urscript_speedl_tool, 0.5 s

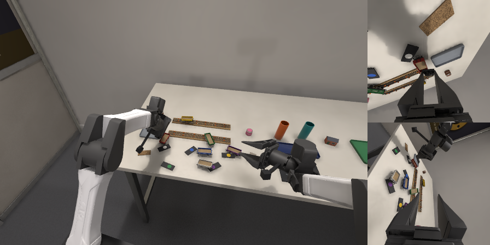R 220 522 448, -67 19 71, 15 -91 39, 44. L -126 644 635, 10 78 62, -89 -21 41, 26. Camera 714, 0 66 75, 100 0 0

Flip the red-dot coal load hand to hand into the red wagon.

speedl(in_tool([0.000, 0.000, 0.000, 0.00, 0.00, 0.00]), a=5) # right
rq_move(106) # right
speedl(in_tool([0.014, -0.012, 0.035, 0.00, 0.02, -0.01]), a=5) # left
rq_move(180) # left
